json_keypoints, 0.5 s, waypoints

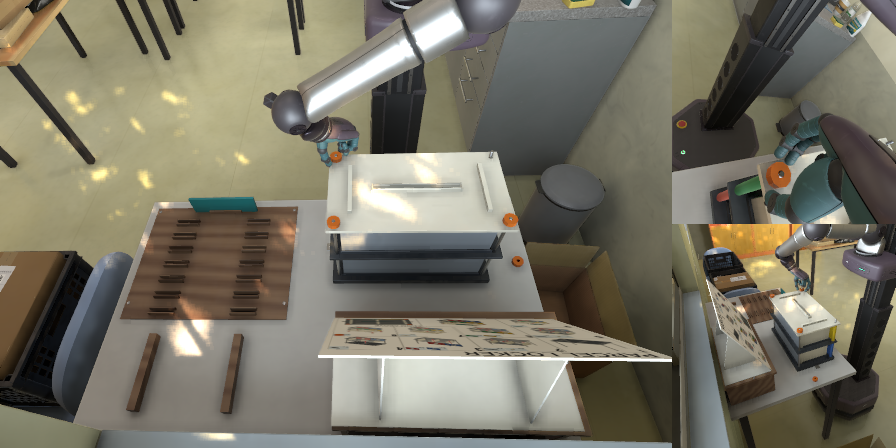R 336 -181 253, 0 0 -100, -76 65 0, 36, tips 14 21 124, 24 72 125, 6 72 125, -10 41 62, -22 39 57. Base. Camera 999 -123 917, -57 -6 -82, -3 100 -6
{"arm": {"points": [336.5, -180.8, 373.5, 357.4, -198.9, 253.4, 315.0, -162.2, 253.6], "thumb": [14.3, 21.3, 124.3], "index": [23.8, 72.4, 125.4], "middle": [6.4, 72.3, 125.3], "ring": [-9.9, 41.1, 62.5], "little": [-21.9, 39.3, 57.1]}, "base": [0.0, 0.0, 0.000]}

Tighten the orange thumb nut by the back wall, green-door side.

{"arm": {"points": [352.3, -180.8, 406.6, 380.2, -180.8, 286.6, 323.9, -180.5, 286.7], "thumb": [14.1, 21.1, 124.4], "index": [24.3, 73.0, 125.4], "middle": [6.6, 72.4, 125.3], "ring": [-9.9, 41.0, 65.7], "little": [-20.9, 39.4, 58.7]}, "base": [-0.1, 0.0, 0.000]}
